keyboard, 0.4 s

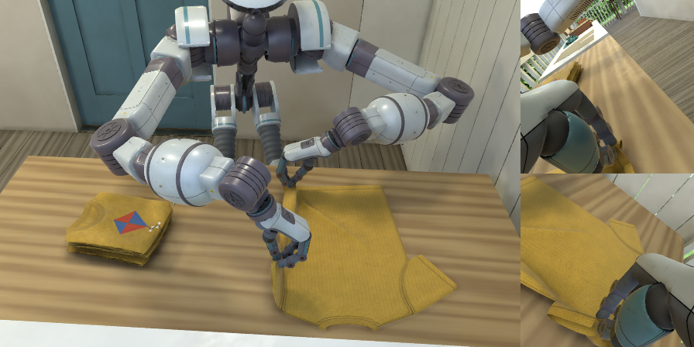R 45 840 726, -18 98 0, 98 18 0, 0, tips 23 54 151, 32 69 155, 6 65 152. L 96 896 1069, -16 99 0, 99 16 0, 0, tips 23 -54 150, 30 -72 155, 6 -64 152. Base. Camera 944, 0 63 77, 100 0 0

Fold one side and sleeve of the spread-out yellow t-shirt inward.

R> d48 r14 w1 j5 L> d14 r6 j4
